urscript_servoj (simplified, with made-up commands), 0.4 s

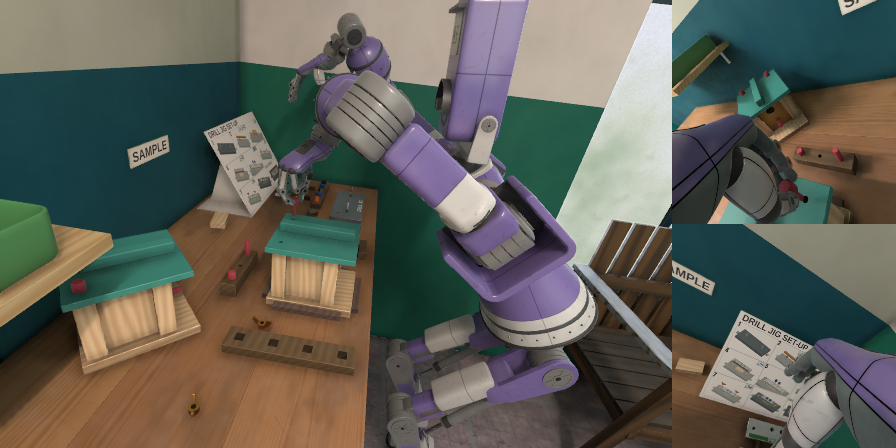R joints 151 54 -69 90 -103 109 -135, 527 -303 365, 0 0 -100, 97 -26 0, 96, tips 15 -12 123, 21 106 124, 4 106 125, -13 107 122. L joints 161 18 -103 108 95 -102 126, 478 44 204, -1 -1 -100, -71 -70 2, 10, tips 15 -33 124, 24 -57 125, 6 -58 125, -11 -43 56. Torso joints 310. Base. Camera 325 761 516, 6 -89 -45, -99 -13 11
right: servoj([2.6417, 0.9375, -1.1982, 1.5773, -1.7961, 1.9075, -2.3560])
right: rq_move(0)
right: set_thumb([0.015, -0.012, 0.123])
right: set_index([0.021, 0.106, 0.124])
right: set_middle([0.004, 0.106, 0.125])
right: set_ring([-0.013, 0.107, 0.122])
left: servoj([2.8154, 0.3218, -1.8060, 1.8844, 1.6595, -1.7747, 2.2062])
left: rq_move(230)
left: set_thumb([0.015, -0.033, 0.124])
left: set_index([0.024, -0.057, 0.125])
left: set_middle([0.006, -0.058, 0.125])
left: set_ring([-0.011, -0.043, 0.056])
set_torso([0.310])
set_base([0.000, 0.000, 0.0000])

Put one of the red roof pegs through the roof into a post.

left: servoj([2.7901, 0.3319, -1.8120, 1.8968, 1.6462, -1.7540, 2.2234])
left: rq_move(255)
left: set_thumb([0.017, -0.046, 0.119])
left: set_index([0.022, -0.049, 0.123])
left: set_middle([0.006, -0.053, 0.122])
